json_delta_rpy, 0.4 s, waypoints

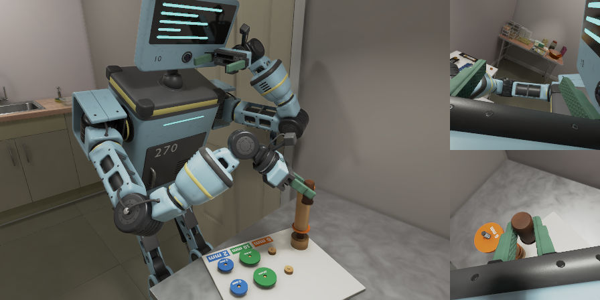R 623 39 237, 60 54 -59, 67 -74 0, 25. L 303 12 532, 15 -98 -14, -98 -17 13, 110. Base. Camera 915 -541 580, -67 65 -35, 70 71 -1

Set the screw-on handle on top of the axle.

{"right": {"position": {"x": -8.8, "y": 12.2, "z": 20.1}, "rotation": {"roll": 0.1, "pitch": -0.1, "yaw": 0.0}, "grip": 0.18}, "left": {"position": {"x": 0.0, "y": -0.2, "z": 0.1}}}
